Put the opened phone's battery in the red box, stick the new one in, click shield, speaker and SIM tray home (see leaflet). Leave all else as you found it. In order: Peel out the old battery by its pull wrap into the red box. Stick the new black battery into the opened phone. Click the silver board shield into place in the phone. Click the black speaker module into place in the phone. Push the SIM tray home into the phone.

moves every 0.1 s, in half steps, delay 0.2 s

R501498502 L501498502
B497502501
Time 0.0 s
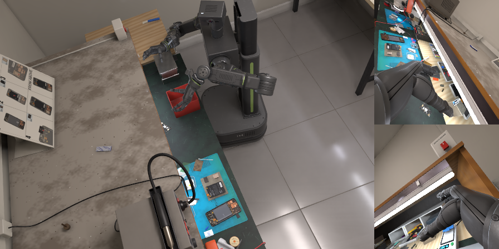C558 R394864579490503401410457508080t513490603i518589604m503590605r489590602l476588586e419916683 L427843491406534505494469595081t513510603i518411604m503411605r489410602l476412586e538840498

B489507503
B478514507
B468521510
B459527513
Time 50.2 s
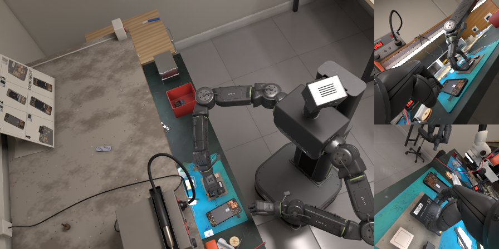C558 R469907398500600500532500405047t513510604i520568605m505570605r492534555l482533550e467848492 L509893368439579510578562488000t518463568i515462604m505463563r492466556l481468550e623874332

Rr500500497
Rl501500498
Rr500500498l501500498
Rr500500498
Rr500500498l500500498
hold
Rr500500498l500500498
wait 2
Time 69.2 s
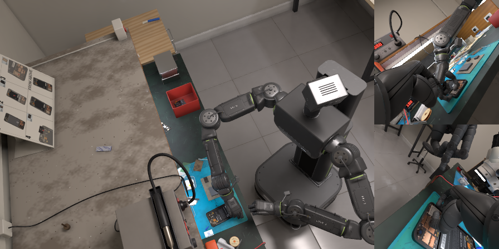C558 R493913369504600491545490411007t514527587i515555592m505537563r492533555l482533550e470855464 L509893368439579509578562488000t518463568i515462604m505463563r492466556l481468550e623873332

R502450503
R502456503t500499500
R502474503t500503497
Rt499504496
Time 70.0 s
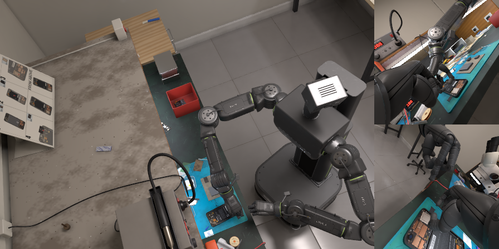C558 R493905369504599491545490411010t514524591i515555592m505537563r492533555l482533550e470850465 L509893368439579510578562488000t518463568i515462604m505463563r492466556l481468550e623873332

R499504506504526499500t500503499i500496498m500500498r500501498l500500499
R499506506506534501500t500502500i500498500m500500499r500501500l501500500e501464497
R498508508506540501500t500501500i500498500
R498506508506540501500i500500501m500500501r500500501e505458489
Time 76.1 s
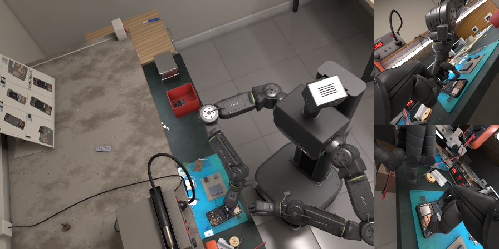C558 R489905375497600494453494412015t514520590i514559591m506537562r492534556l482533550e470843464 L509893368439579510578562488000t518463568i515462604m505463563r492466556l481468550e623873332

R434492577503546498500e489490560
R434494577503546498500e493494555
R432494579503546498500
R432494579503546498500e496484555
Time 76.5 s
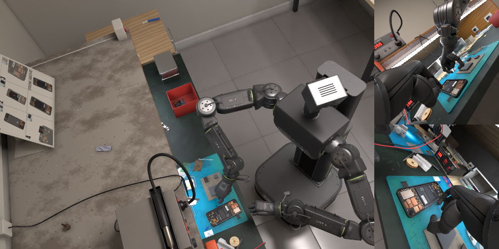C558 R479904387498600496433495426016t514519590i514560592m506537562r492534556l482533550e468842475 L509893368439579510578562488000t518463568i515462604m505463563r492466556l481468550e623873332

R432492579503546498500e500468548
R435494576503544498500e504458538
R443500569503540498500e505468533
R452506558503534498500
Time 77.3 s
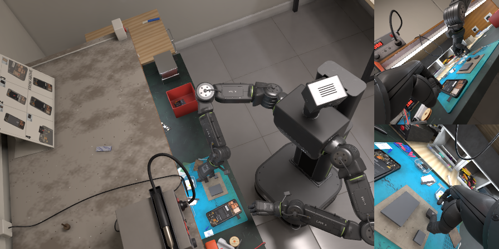C558 R458904411500600499406500466016t514519590i514560592m506537562r492534556l482533550e468836491 L509893368439579510578562488000t518463568i515462604m505463563r492466556l481468550e623873332

hold
R501498502
hold
R500500500
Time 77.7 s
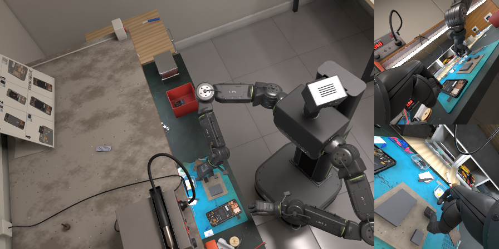C558 R457905412500600500405500468016t514519590i514560592m506537562r492534556l482533550e467836491 L509893368439579510578562488000t518463568i515462604m505463563r492466556l481468550e623873332

R500510500
R503520501
R503526501
R503526501t500503500i500497500
R500520500t501505500i501495500
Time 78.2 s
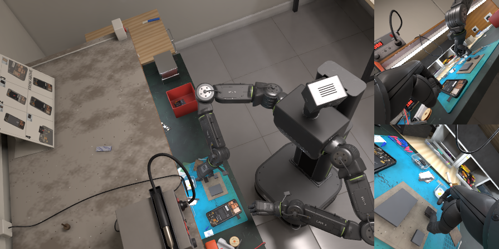C558 R457906412500600500405500468016t514519590i514560592m506537562r492534556l482533550e467837490 L509893368439579510578562488000t518463568i515462604m505463563r492466556l481468550e623873332

Ri501495500
R501504502i501495500
Ri500495500
Rt500501500i500495500
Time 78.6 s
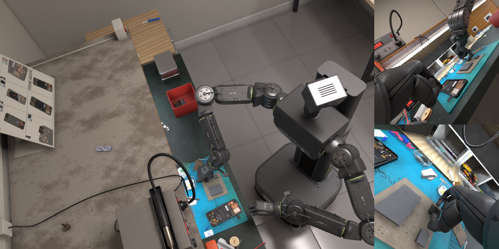C558 R457910411500600500405500468010t514523590i515555592m506537562r492534556l482533550e467839489 L509893368439579510578562488000t518463568i515462604m505463563r492466556l481468550e623873332

Rt500502500i501495500
Rt500500499i501498499
Rt500503498i501496497m500500498r500500498l500500498
Rm500500497
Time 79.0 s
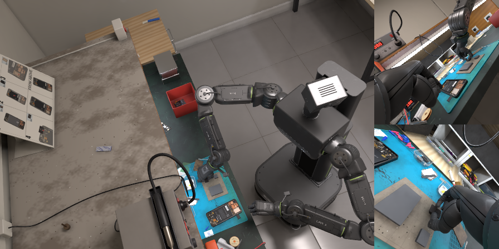C558 R457910411499600500405500468007t515524591i515551592m506537562r492534556l482533550e467839489 L509893368439579510578562488000t518463568i515462604m505463563r492466556l481468550e623873332

Rt500505498i500495498r500500497
Rm500500497l501500498
Rm500500497r500500498
Rr500500498l501500498
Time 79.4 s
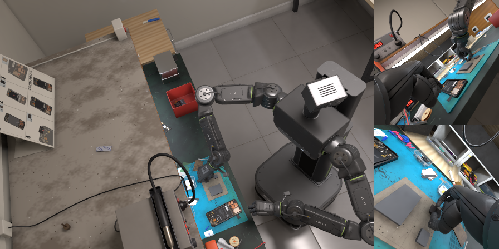C558 R457910412500600500405500468007t515524591i515551592m506537560r492534554l482533549e467839489 L509893368439579510578562488000t518463568i515462604m505463563r492466556l481468550e623873332

Rm500500497r500500498l500500498
R500496500
R501492497m500500498r500500498l500500498
R503486486
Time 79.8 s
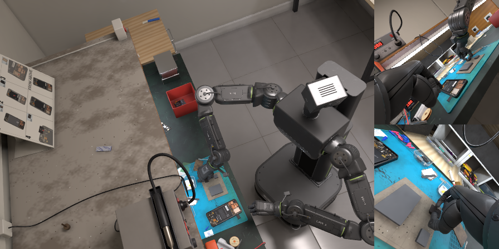C558 R457910411500600500405500468007t515524591i515551592m506537556r492534551l483533546e467839489 L509893368439579510578562488000t518463568i515462604m505463563r492466556l481468550e623873332

R503482469
R506482443500498500500e502488446
R506484422500496500500m500501499r499501499l500501500e505490425
R508490404500494500500e510494410
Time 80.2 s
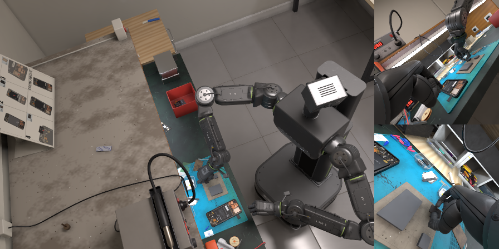C558 R458908408500600500405500468007t515524591i515551592m506537555r492534549l482533544e467839487 L509893368439579509578562488000t518463568i515462604m505463563r492466556l481468550e623873332

R509494394500492500500e514504405
R509498391498490501500e518512404
R509498391498490501500e524514405
R508500396498490501500e529512409
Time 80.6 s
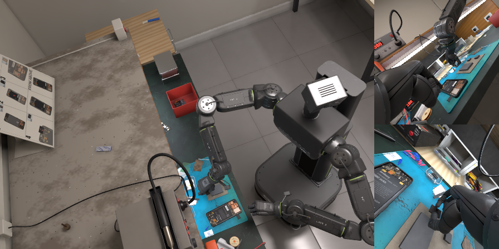C558 R458907392500600501407500464007t515524591i515551592m506538554r491534549l482534544e468837473 L509893368439579509578562488000t518463568i515462604m505463563r492466556l481468550e623873332

R508504404498490501500
R506510419
R506514436
R504516459
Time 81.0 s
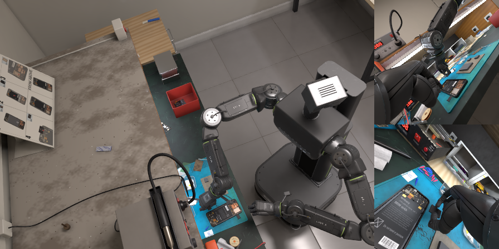C558 R460907374500600501409500459007t515524591i515551592m506538554r491534549l482534544e473839457 L509893368439579510578562488000t518463568i515462604m505463563r492466556l481468550e623873332

R502512477
R501508490
hold
hold
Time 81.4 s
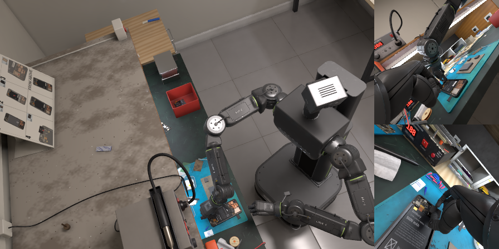C558 R460910366500600500409500458007t515524591i515551592m506538554r491534549l482534544e476843449 L509893368439579510578562488000t518463568i515462604m505463563r492466556l481468550e623873332

hold
R501500504498500504500
R501500504496502508500
R499502506493504512500
R499502506493506512500
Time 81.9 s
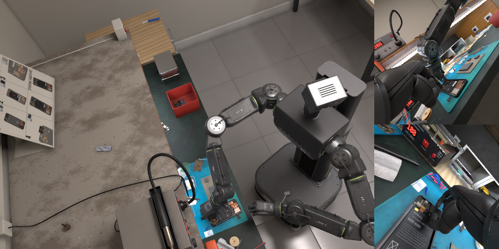C558 R460910366499600500409499458007t515524591i515551592m506538554r491534549l482534544e477843449 L509893368439579510578562488000t518463568i515462604m505463563r492466556l481468550e623873332

R499504503494506509500
R499504503
R501504502498502504500
Rt501503499i501496498r500501499
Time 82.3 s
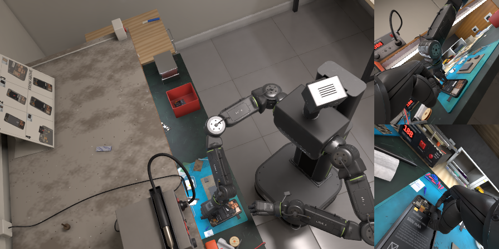C558 R460911366493600497408492461007t515524591i515551592m506538554r491534549l482534544e476844449 L509893368439579510578562488000t518463568i515462604m505463563r492466556l481468550e623873332

Rt500501499i500498499r500501500
Rt500499500i500501500r500499500
Rt500498500i500502500r500499500
hold
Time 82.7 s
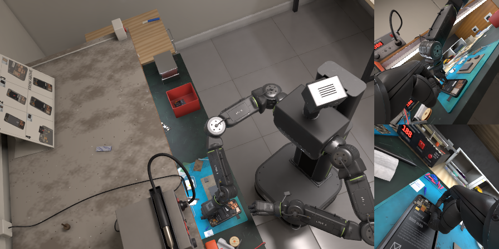C558 R460912366491600496408490462007t515524591i515551592m506538554r491535548l482534544e477844448 L509893368439579510578562488000t518463568i515462604m505463563r492466556l481468550e623873332

Rt500499500i500503500m500499503r500500502l500500501
Rt500503500i500499499m500499509r500500507l500499506
R499494503500498500500t500502499i501497498m500499508r500500506l500499505
R499488503500494500500t500504498i501494497m500500503r500500502l501500502
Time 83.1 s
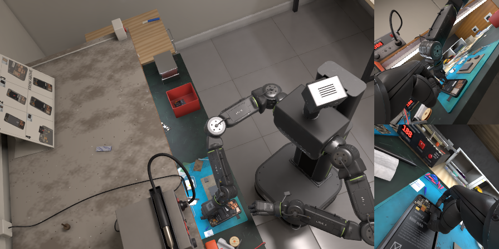C558 R460912366491600496408490462010t515523591i515554592m506537554r492534549l482534545e477844448 L509893368439579510578562488000t518463568i515462604m505463563r492466556l481468550e623873332

R499486503500482500500t500501500i499500500m500500501r500500502l500500501
R501490504502468499500t500502500i500499500r500500501e488488522
R499494503502458499500t500500501i500502501e485490532
R501498504501452497500i500499500
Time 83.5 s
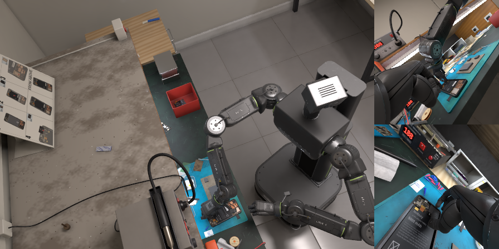C558 R460910366491600496410490458004t515526589i515550590m506536561r492534554l482533549e476843450 L509893368439579510578562488000t518463568i515462604m505463563r492466556l481468550e623873332

R499498503501452497500t500501501i500501501
R498498504501452497500t500501500
R499496503502452499500l501500500e490492528
R499496503500452500500
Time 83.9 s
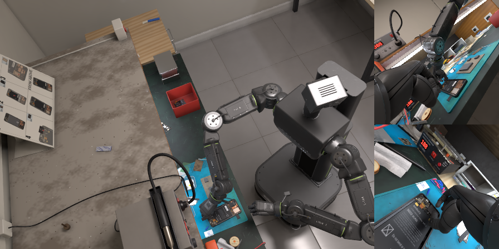C558 R460910366493600495424492436005t515526590i515551591m506536562r492534555l482533550e473842455 L509894368439579510578562488000t518463568i515462604m505463563r492466556l481468550e623873332

R499496503500456500500
R499496503499460498500
R499498503501474497500
R499498503
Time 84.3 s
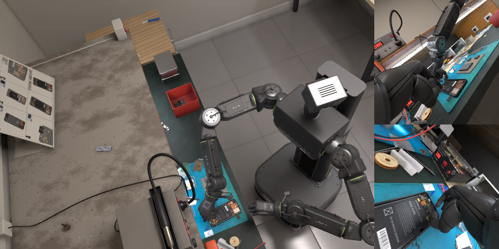C558 R459910366495600494445492417004t515527590i515552592m506536562r492534555l482533550e472841460 L509893368439579510578562488000t518463568i515462604m505463563r492466556l481468550e623873332

R501498502500496500500
R502498503
hold
hold
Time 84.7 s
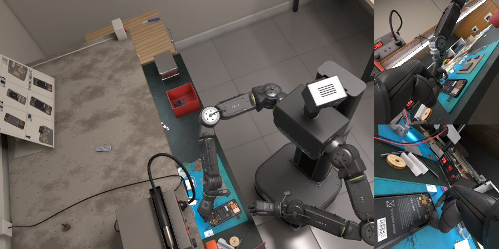C558 R459909366497600494455493411004t515527590i515552592m506536562r492534555l482533550e471841461 L509893368439579510578562488000t518463568i515462604m505463563r492466556l481468550e623873332

R501502502500488500500
R500504500498474501500
R498506501498462501500
R498506501496458501500
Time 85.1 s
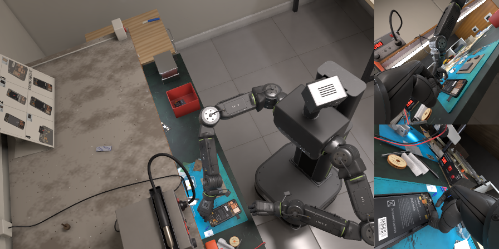C558 R460909366497600494456493410004t515527590i515552592m506536562r492534555l482533550e471841461 L509893368439579510578562488000t518463568i515462604m505463563r492466556l481468550e623873332

R498506501496466501500e498512504
R501510502497476499500
R501514502
R501518502500494500500
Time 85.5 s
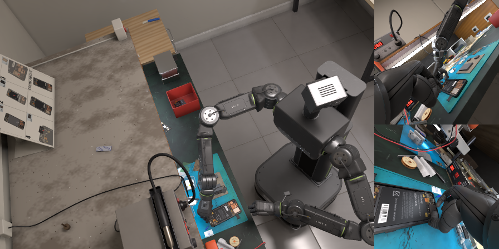C558 R459911366498600492477492403004t515527590i515552592m506536562r492534555l482533550e470843463 L509893368439579510578562488000t518463568i515462604m505463563r492466556l481468550e623873332

R501524502
R501530502i499500500
R501530502
Rt500500502
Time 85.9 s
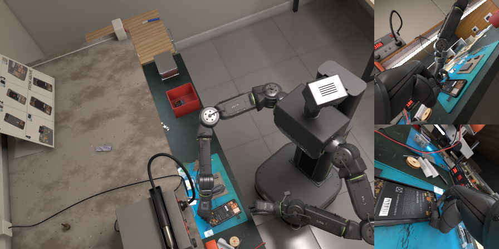C558 R459912366498600491483491402004t515527589i515552591m506536562r492534555l482533550e470845462 L510893368439579509578562488000t518463568i515462604m505463563r492466556l481468550e623873332

R499522503t500502501i500497500m500500499r500500499l500500499
R499514503m500500497r500500497l500500498
R499498503503498501500
R498480501503496501500m500500497l501500498
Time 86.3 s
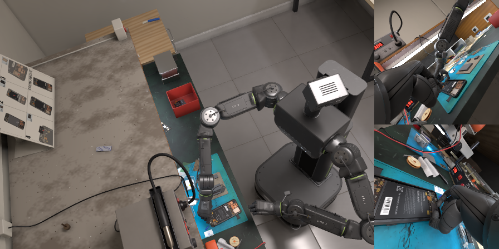C558 R459913366499600491483490402004t514527588i515552590m506536562r492534555l482533550e471845462 L510893369439579509578562488000t518463568i515462604m505463563r492466556l481468550e623873332

R500460500503486501500m500500497r500500498l501500498
R501444502503478501500t500498502i499502502m500500502r500500502l500500502
R504452502502478499500m500499503r500500502l500500501
Rm499500505
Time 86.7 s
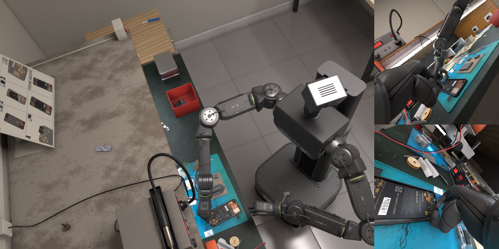C558 R459911366499600492486492401001t514529589i515549590m506536558r492534552l483533547e470845463 L509894368439579510578562488000t518463568i515462604m505463563r492466556l481468550e623873332

Ri500501500m500500502r500500502l500500502
Rm500501501
hold
hold
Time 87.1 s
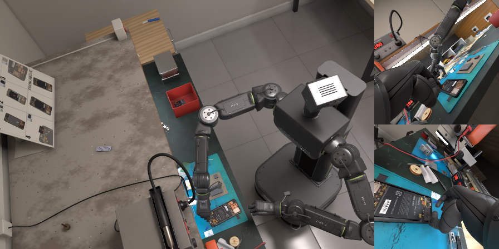C558 R459905366500600493495493400004t514527590i515552592m505536562r492534554l482533549e470844464 L509893368439579510578562488000t518463568i515462604m505463563r492466556l481468550e623873332

Rt500496505i499507504m499502504r500500501
Rt500480513i498525508m499509519r500499510l500499503
Rt499458509i500545503m497538534r497520535l499505524
Rt497450495i500547494m499566526r497558538l495534537
Rt498462487i502527493m500566509r496574521l490565522
